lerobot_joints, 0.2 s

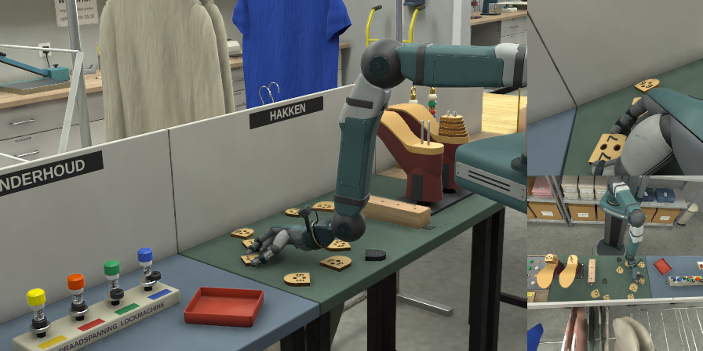R joints -43 79 94 -60 71, 497 461 811, 9 86 -50, 99 -10 1, 25, tips 16 18 124, 15 72 126, 7 43 70. Torso joints 738. Base. Camera -924 1005 1440, 89 -36 -28, -39 -92 -4
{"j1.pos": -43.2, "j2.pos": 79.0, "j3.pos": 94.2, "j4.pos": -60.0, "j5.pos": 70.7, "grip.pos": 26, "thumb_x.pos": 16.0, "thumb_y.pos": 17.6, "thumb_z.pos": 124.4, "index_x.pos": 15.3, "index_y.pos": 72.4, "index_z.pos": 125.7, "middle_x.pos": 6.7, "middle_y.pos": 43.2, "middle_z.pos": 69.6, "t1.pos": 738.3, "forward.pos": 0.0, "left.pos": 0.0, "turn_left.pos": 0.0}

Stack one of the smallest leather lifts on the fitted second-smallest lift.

{"j1.pos": -43.2, "j2.pos": 78.8, "j3.pos": 94.4, "j4.pos": -59.9, "j5.pos": 70.7, "grip.pos": 11, "thumb_x.pos": 15.3, "thumb_y.pos": 23.8, "thumb_z.pos": 123.6, "index_x.pos": 15.6, "index_y.pos": 67.7, "index_z.pos": 124.5, "middle_x.pos": 6.7, "middle_y.pos": 43.2, "middle_z.pos": 67.4, "t1.pos": 738.2, "forward.pos": 0.0, "left.pos": 0.0, "turn_left.pos": 0.0}
